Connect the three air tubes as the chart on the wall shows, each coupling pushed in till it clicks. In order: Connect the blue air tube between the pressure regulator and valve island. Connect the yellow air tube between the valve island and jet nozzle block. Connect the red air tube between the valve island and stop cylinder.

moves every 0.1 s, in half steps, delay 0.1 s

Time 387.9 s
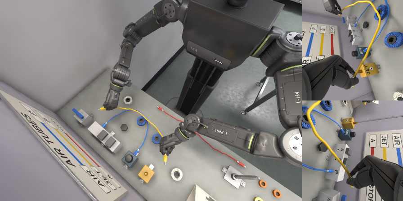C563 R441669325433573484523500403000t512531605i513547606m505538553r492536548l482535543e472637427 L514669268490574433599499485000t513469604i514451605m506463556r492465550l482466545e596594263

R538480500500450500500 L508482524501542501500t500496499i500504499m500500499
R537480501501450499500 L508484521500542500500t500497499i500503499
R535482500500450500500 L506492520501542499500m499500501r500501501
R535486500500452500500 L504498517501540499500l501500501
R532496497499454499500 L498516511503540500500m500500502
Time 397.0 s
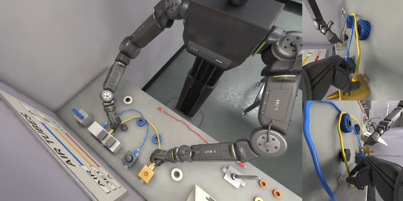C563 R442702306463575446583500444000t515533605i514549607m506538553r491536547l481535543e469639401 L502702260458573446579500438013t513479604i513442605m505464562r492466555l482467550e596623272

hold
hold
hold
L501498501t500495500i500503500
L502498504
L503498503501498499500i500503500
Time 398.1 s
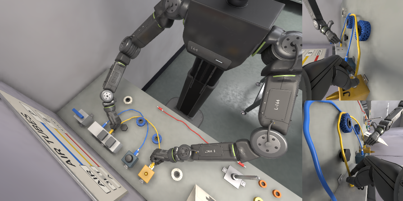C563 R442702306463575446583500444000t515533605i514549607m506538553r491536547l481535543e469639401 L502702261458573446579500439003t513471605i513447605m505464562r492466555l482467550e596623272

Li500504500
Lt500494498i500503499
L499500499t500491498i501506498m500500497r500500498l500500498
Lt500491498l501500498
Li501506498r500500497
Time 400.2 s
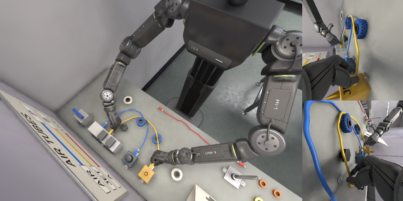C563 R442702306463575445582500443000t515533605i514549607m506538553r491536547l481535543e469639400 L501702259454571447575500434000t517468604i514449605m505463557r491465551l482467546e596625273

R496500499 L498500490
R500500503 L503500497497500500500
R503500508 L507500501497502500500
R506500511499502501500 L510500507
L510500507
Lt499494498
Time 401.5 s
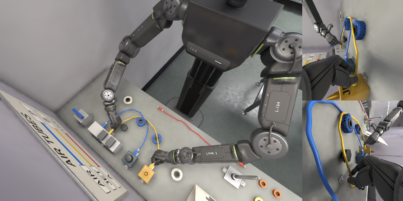C563 R442703307462574445582500442000t511534604i514549607m506538553r491536547l481535543e469639404 L502702259453570447575499433000t513466604i513449605m505463556r491465550l482466545e599625273

Rt501486500i498511499m500500505r500498505 Lt499514501i499492500m500500503r500500503l500501504
R505488507t501485500i499512499m500500503e492490503 L506488505t499513501i499492500m500500502l501502503
R510476512t500492500i499507500m500500502r500500502l500500502 L510476512t500507500i500495500m500500502r500500502l500501502
R516460521i500502500m500500502r500500502 L516460521i500499500m500500502
R522444529m500500503 L522446529
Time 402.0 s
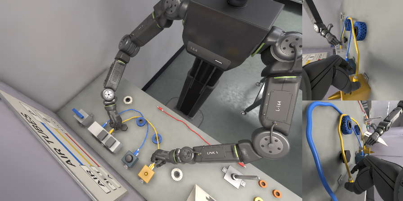C563 R443701308462575445582500443017t513519604i513560605m506536560r491535552l481534547e468638405 L503701260453570447575499433016t512480604i513440605m505463561r491465554l482467549e599624272

R530432538t500501500i500499500l501500501 L528432537m500500501r500501501e518426465
R537422545r500500501 L536422544e518414465
R540420548 L539420546
R539424546l500499501 L539424546
R533434538r500499501 L534434540
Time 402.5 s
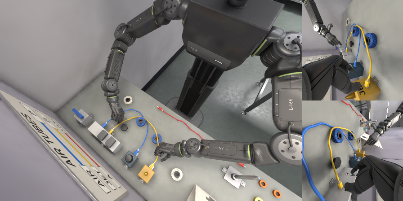C563 R448688315461574446582500442016t513519604i513560605m506536562r491535554l482534549e463629418 L508688267453570446575499433017t513481604i513440605m505463562r492466555l482467550e604609265

R528446531 L527446533
R521462522 L519462523
R512476514 L512478514
hold
hold
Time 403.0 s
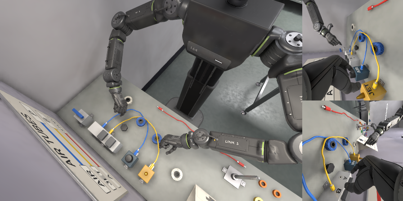C563 R453678321462574445582500442016t513519604i513560605m506536563r491534555l482533550e460621426 L513678273453570447575499433017t513481604i513440605m505463562r492466555l482467550e607600263

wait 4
L504498501
hold
hold
L503498503
hold
hold
hold
B498503500
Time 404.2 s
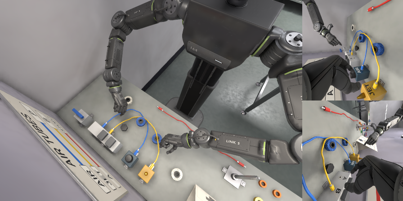C563 R453678321462575445582500443016t513519604i513560605m506536563r491534555l482533550e460621427 L514677274453570447575499433017t513481604i513440605m505463562r492466555l482467550e607599263

B493511500
B485522500
B477534500
B470543500
B467550500
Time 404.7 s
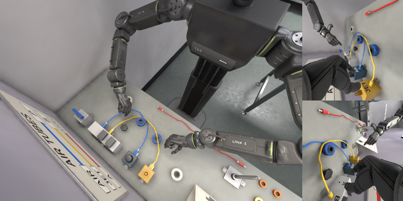C563 R462678321462575445582499443016t513519604i513560605m506536563r491534555l482533550e470621426 L522677273454571447575499433017t513481604i513440605m505463562r492466555l482467550e618599262

B465553500
B465552500
B467548500
B473541500
B479532500
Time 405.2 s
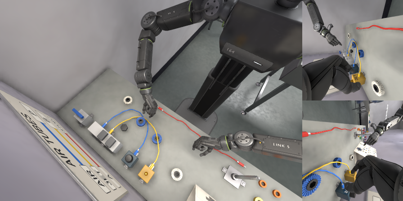C563 R495677318462575445582500443016t513519604i513560605m506536563r491534555l482533550e502621424 L556677271453570447575499433017t513481604i513440605m505463562r492466555l482467550e649599260

L496500502 B486520500
B494509500
hold
hold
hold
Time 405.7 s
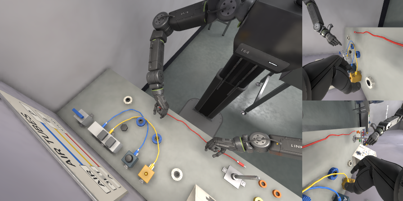C563 R507677317462575445582500443016t513519604i513560605m506536563r491534555l482533550e513621423 L567677270453570447574499433017t513481604i513440605m505463562r492466555l482467550e660599259

hold
hold
hold
hold
hold
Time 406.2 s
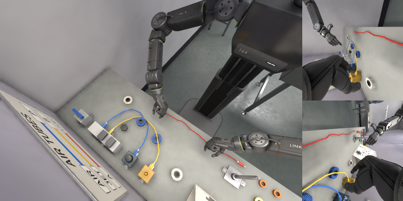C563 R506677318462574445582500443016t513519604i513560605m506536563r491534555l482533550e513621423 L567677270453570447575499433017t513481604i513440605m505463562r492466555l482467550e660599259

hold
hold
R504498501
hold
R504498501500502500500 L504498501500498500500
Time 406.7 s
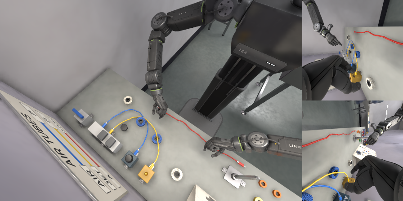C563 R506678318462575445582500443016t513519604i513560605m506536563r491534555l482533550e513621423 L567677270453570447575499433017t513481604i513440605m505463562r492466555l482467550e660599259

R504500504500510500500 L510500501500490500500
R509502508500518500500 L520502499500480500500
R516506512501530501500 L533506500500470500500
R522506515500538500500 L541506500501462501500
R525506515499544501500 L547508499501456501500
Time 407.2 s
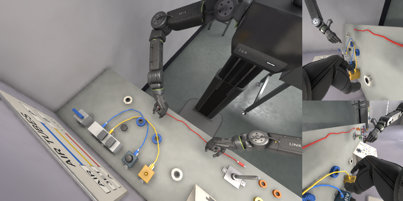C563 R507678319457575449577500436016t513519604i513560605m506536563r491534555l482533550e513620424 L569678270458571443580499440017t513481604i513440605m505463562r492466555l482467550e661600259

R525506515499546501500 L549508496501452501500
R520506516499548501500 L549508496500450500500e509522505
R518506516499550501500 L549508496500450500500
R516506518499552501500 L548510498500450500500
R516506518500552503500 L547510497500450500500
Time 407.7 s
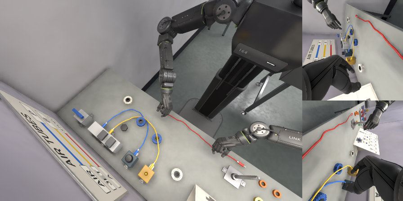C563 R511680322444575465553500415016t513519604i513560605m506536563r491534555l482533550e523632429 L579679269478571433595500469017t513481604i513440605m505463562r492466555l482467550e665605260

R518506519500550503500 L547510497500450500500
R519508518500550503500 L547508497501452501500
R519508518500550503500 L548508495501452501500
R518508516500548503500 L547508497500452500500
R518506513500540503500 L540506498501458499500
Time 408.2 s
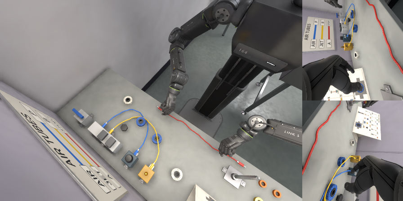C563 R514682326434574486521500402016t513519604i513560605m506536563r491534555l482533550e541647429 L589681267502572430600501503017t513481604i513440605m505463562r492466555l482467550e666611262

R515504511501532501500 L528504502500468500500e515544519
R513504509500526500500 L506502514503478503500e546590550
R512504508500524500500 L512504508501478501500e586640595
R513504509499528501500 L524502498500474500500e601668644
R513504512500532503500 L545504484497466500500e591668682
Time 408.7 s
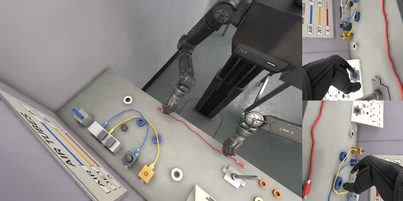C563 R516683329433574502497500400016t513519604i513560605m506536563r491534555l482533550e554655425 L593682269517573434597501526017t513481604i513440605m505463562r492466555l482467550e672625269

R515504514500538503500 L557508479496460499500e561648697
R516508515501542501500 L561512480497454497500e527622698
R516512515500546500500 L562518483498450496500e498594680
R513520515500546500500 L559524486500450497500e480566652
R509534517500544500500 L553536489499454499500e474546626
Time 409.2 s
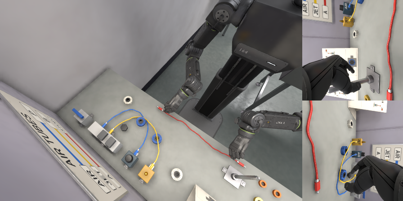C563 R519684332435573520471500404016t513519604i513560605m506536563r491534555l482533550e566660418 L603684266534574442586501551017t513481604i513440605m505463562r492466555l482467550e683654306

R505554518500538500500 L548554489499462499500e473532606
R499566518501528501500 L539568490499470499500e473524592
R495568517500518503500 L529570492e476516573
R493556513 L518558495e481510556
R495536509 L508536497497498500500
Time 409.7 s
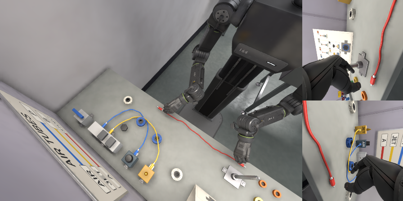C563 R520695335442573536448500414016t513519604i513560605m506536563r491534555l482533550e575662413 L613695263549574453570499572017t513481604i513440605m505463562r492466555l482467550e678661327

hold
hold
hold
hold
hold
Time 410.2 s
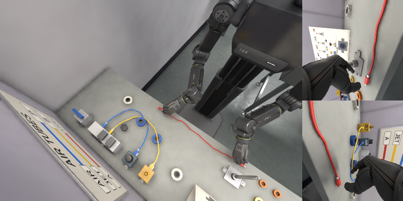C563 R519699336442573536447500415016t513519604i513560605m506536563r491534555l482533550e575662413 L614699263549573453569500572017t513481604i513440605m505463562r492466555l482467550e677661331

hold
L499498501
R500500503
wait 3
R496516504t500504500i500496500 L504518501t500496500i500504500
R492534509500500497500i500496499m500500499l501500500e482498505 L506534500t500497500i500503500
R488544510t500501500i500498500m499500500e468496508 L508546500t501491498i501509498m500500498r500500498l501500499
R488546510t500502500i500497500e469496507 L508546500t500498500i500502500m500500501r500500501l501500500
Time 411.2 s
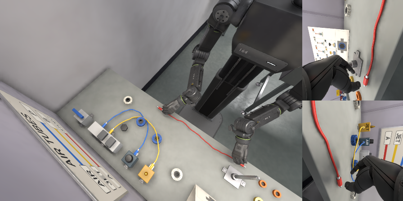C563 R518702337442573536447500415012t513522604i513557605m506536562r491534555l482533550e574662413 L614702263549573453569500572013t513479604i513443605m505463562r492466555l482467550e677661331

R490538507t501508498i501491498m500500499r500500498l500500499e479498502 L507538498t500496499i500504499m499500500r500500499
R495534506t500501500i500499500m500501500r501500500l500500501 L507532498t499502501i499498501m500500501r500500501
R497526506r500500501l500500501 L504526498t500498500i500502500
R499520504m500500501r500500501 L506520500t501491498i502509498m500500498r500500498l500500498
R500512503 L503512500t500502500i500498500m500500501r500500501l499500500
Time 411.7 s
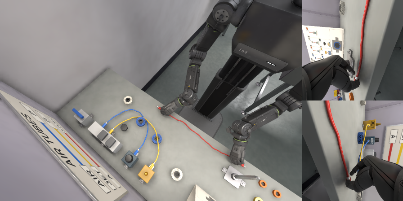C563 R516710338443574536447500415008t513525604i513554605m505537562r492534555l482533550e570661414 L616710262550573453569500572008t513475604i513446605m505464562r492466555l482467550e677661331

R500506503 Lt499504501m500500501r500500501l500500501
Lt499507502r500500501
Lt500505502i499493502
Rt501499501 Lt501504501
Rt501498501i500501501 Li499493502
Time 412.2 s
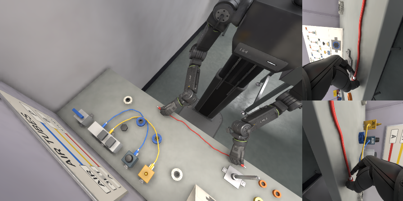C563 R516711338442574536447500415009t512524604i512555605m505537563r492534556l482533550e570661414 L616711262549573453569500572009t511477605i513447604m505464563r492466556l482467550e676661331

hold
Rt502498500
Lt502501500i499495501
hold
Rt502500500i501498500 Lt502498500i500498501
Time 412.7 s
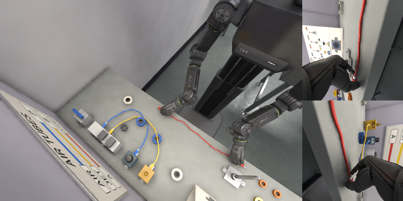C563 R516711338442574536447500415011t512523604i512555606m505536562r492534556l482533550e570661414 L616711262549573452569500572012t512479605i512444606m505464563r492466556l482467550e676661331

R499502501t501505500i501494500 L501502499t501494500i501505500
R499498501 L501498499i501507500
Ri501493500 L501498499t501494500i501508500
Rt500505500i501492499 Lt500494500i501509499
Rt500502500i501492499 Lt500495500i501509499
Rt500504499i501493498l500500499 Lt500498499i501505498
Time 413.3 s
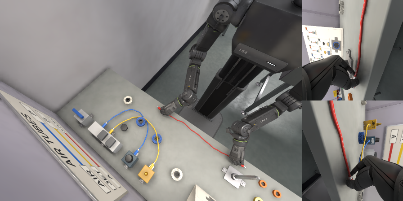C563 R516710338443574536447500415004t513527605i513550606m505536562r492534556l482533550e570661414 L616710262549573453569500572002t513472605i513450607m505464563r492466556l482467550e677661331

R502492504t501508497i502490496m500500498r500500498l500500498 L503492503t501494498i502509497m500500499r500500499l500500499
R500482503m500500497l501500498 L501482501i501508497m500500497r500500497l500500498
R501464501t501507498i501495498r500500497l501500498 L500464503t501491498i501507498
R504446498t500504499m500500497l501500498 L497446503m500500497l500500498
R507426498r500500498l500500498 L496426504r500499498l500500498
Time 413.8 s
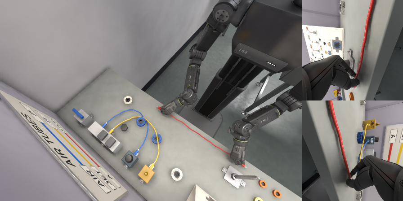C563 R516708338443574536447500415001t513528604i514547605m505537560r492534553l482533548e570661414 L616708262549573453569500572001t513473605i514456606m505463560r492466553l482467549e677661331

R508410497m500500498r500501498 L495410506i501507498m500500498e495502512
R510402495l500501499e515502492 L495402506e487504520
R510402495500500503500e525504485 L495402506e481504518
R508410497t501506498i501493498m500500499e523504481 L496410504t501489497i502509497m500500499r500500499l500499499
R507424498t501507498i501492498m500500498r500501499l500500499 L497424503i502510497
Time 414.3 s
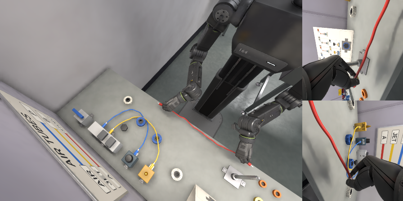C563 R517691337443574536447500415001t513528604i514547605m505537557r492534551l482534546e572661414 L614691263549573453569500572001t513472605i514455606m505463558r492465551l482467547e676662334

R504446498t501508498r500501498 L500446503t501488496i502511496m500499498r500499498l501499498
Rt501506499i501494498m500501498l500500499 L500470503t500491497i500509497
Rt500505499i500495498m500501500 Lt500492498i500508498
Rm500500501r500500501 Lm500500501r500500501l500500501
Rl500500501
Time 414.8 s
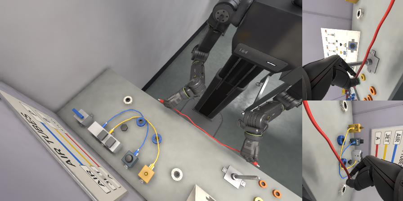C563 R518681337442573536447500415001t513528605i514546605m505537555r492535549l482534545e573662412 L614681263549573453569500572001t512472605i514455606m505462556r492465549l482466545e674662333

hold
hold
hold
hold
hold
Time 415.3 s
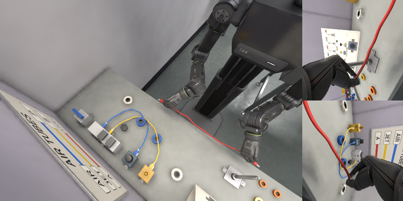C563 R518681337442573536447500415001t512528605i514546605m505537556r492535550l482534546e573662412 L614681263549573453569500572001t512473605i514456606m505463557r492465551l482466546e674662333

B503496499
B508487498
R499500501 B516475496
B523464494
B529456493
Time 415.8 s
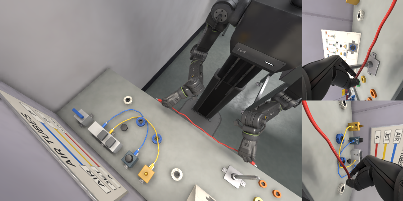C563 R514680338442573536447499415001t512528605i514546605m505537556r492535550l482534546e568662413 L609681263549573453569500572001t512473605i514456606m505463557r492465551l482466546e668662334

B533450492
B535447491
B535447491
B533450492
B529456493
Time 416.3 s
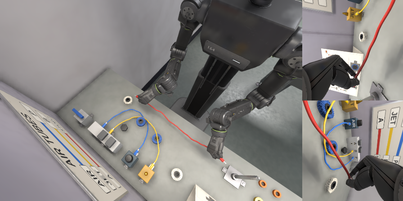C563 R480681344443573538444500417001t512528605i514546605m505537556r492535550l482534546e538662417 L573681267548573451572500570001t512473605i514456606m505463557r492465551l482466546e636662335

B523464494
B516475496
B509487498
hold
hold
